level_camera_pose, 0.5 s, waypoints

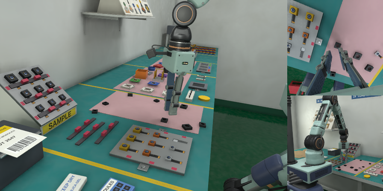R 109 272 655, -1 100 -1, -30 0 95, 24. Base. Camera 330, 3 34 94, 100 -8 0
R527568414499600499470500595024 B500500500

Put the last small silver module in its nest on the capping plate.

R529569447499600500426499567024
